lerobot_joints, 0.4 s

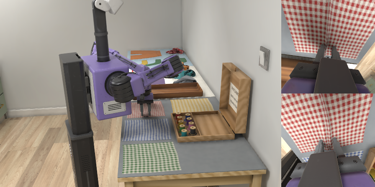R joints 102 -11 66 98 -60 -74 53, 303 133 13, 0 0 -100, 94 -33 0, 33. L joints 134 78 24 131 -76 -80 -37, 362 313 13, 0 0 -100, -94 33 0, 26. Torso joints 667. Base. Camera -271 -1487 762, 30 89 -34, 94 -34 -5
{"right_j1.pos": 102.2, "right_j2.pos": -10.8, "right_j3.pos": 66.0, "right_j4.pos": 97.7, "right_j5.pos": -59.8, "right_j6.pos": -73.8, "right_j7.pos": 53.5, "right_grip.pos": 35, "left_j1.pos": 134.1, "left_j2.pos": 78.1, "left_j3.pos": 24.0, "left_j4.pos": 130.8, "left_j5.pos": -75.8, "left_j6.pos": -80.1, "left_j7.pos": -36.9, "left_grip.pos": 28, "t1.pos": 667.2, "forward.pos": 0.0, "left.pos": 0.0, "turn_left.pos": 0.0}

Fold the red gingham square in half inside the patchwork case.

{"right_j1.pos": 102.1, "right_j2.pos": -10.7, "right_j3.pos": 65.8, "right_j4.pos": 97.7, "right_j5.pos": -60.0, "right_j6.pos": -73.6, "right_j7.pos": 53.4, "right_grip.pos": 19, "left_j1.pos": 133.7, "left_j2.pos": 77.7, "left_j3.pos": 24.0, "left_j4.pos": 130.5, "left_j5.pos": -75.7, "left_j6.pos": -79.7, "left_j7.pos": -37.2, "left_grip.pos": 12, "t1.pos": 666.8, "forward.pos": 0.0, "left.pos": 0.0, "turn_left.pos": 0.0}
